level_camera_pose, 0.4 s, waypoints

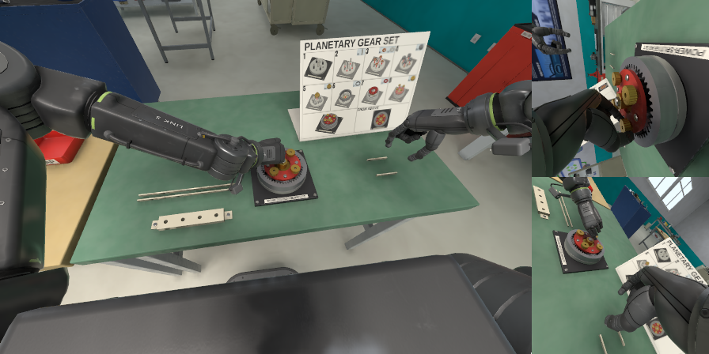R 302 300 267, 0 100 1, -67 -1 74, 25, tips 12 13 105, 12 66 106, 5 36 62, -9 33 55, -18 33 50. L 15 402 339, -3 71 70, -100 1 -4, 11, tips 15 -23 104, 13 -54 105, 5 -38 52, -9 -36 47, -18 -35 43. Base. Head -7 57. Camera 481, 0 84 54, 100 0 0
R576575317500600501433499574025t500500500i500500500m500500500r500500500l500500500 L504600335497571570400501496011t500500500i500500500m500500500r500500500l500500500 B500500500 E500500

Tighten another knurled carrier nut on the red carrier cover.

R576575317500600501433499575025m500501500 L504600335498571570400501496014t500503500i500497500r500501501
